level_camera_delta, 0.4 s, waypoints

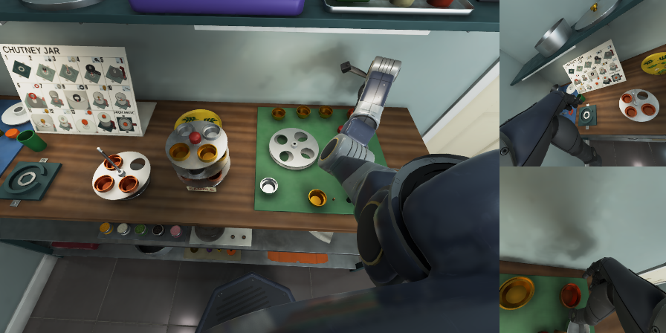R 411 574 649, 0 100 0, 54 0 84, 43, tips 15 7 124, 15 86 125, 6 44 74, -10 40 66, -22 39 59. L -511 262 207, 0 100 0, 38 0 -92, 96, tips 15 12 123, 21 -106 124, 4 -106 125, -13 -107 122, -28 -104 102. Base. Head -22 57. Camera 656, 0 84 54, 100 0 0

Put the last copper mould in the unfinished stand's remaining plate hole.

R501539500500500500501t500500500i500500500m500500499r500500499l500500500 L499500500 B500500500
